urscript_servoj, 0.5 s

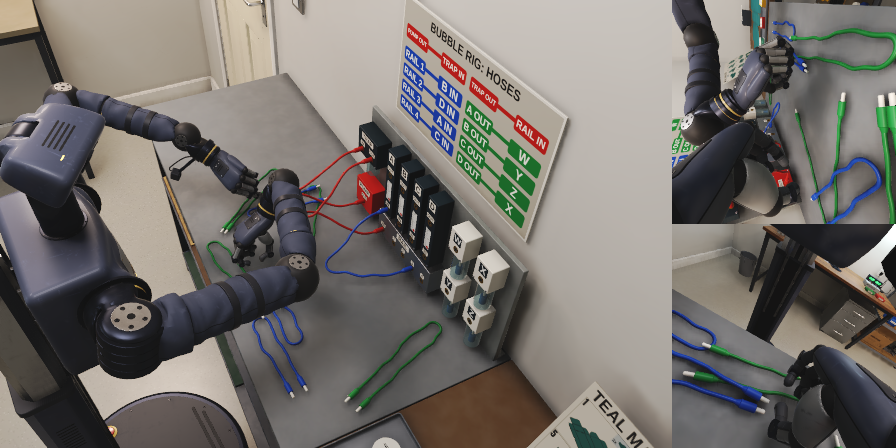R joints 76 0 -88 68 112 -102 -97, 412 45 46, -3 -16 -99, -99 16 1, 11, tips 18 29 106, 18 66 108, 6 43 74, -10 40 66, -21 39 60. L joints 93 76 -108 121 102 -21 -84, 511 219 115, 73 -10 -68, 14 99 0, 12, tips 15 -28 124, 15 -66 125, 7 -44 74, -10 -40 66, -21 -39 59. Torso joints 673. Base. Camera 48 -873 1157, 39 59 -71, 84 -55 0
servoj([1.3350, 0.0039, -1.5356, 1.1938, 1.9546, -1.7859, -1.6857]) # right
rq_move(226) # right
set_thumb([0.018, 0.029, 0.106]) # right
set_index([0.018, 0.066, 0.108]) # right
set_middle([0.006, 0.043, 0.074]) # right
set_ring([-0.010, 0.040, 0.066]) # right
set_little([-0.021, 0.039, 0.060]) # right
servoj([1.6210, 1.3267, -1.8813, 2.1061, 1.7889, -0.3709, -1.4642]) # left
rq_move(222) # left
set_thumb([0.015, -0.028, 0.124]) # left
set_index([0.015, -0.066, 0.125]) # left
set_middle([0.007, -0.044, 0.074]) # left
set_ring([-0.010, -0.040, 0.066]) # left
set_little([-0.021, -0.039, 0.059]) # left
set_torso([0.673])
set_base([0.000, 0.000, 0.0000])

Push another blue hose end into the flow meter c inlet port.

servoj([1.3357, 0.0349, -1.5468, 1.2476, 1.9119, -1.7540, -1.6763]) # right
rq_move(238) # right
set_thumb([0.018, 0.032, 0.105]) # right
set_index([0.018, 0.063, 0.107]) # right
set_middle([0.006, 0.044, 0.074]) # right
servoj([1.6216, 1.3263, -1.8816, 2.1066, 1.7871, -0.3708, -1.4620]) # left
rq_move(223) # left
set_middle([0.007, -0.044, 0.073]) # left
set_base([0.000, 0.000, 0.0001])
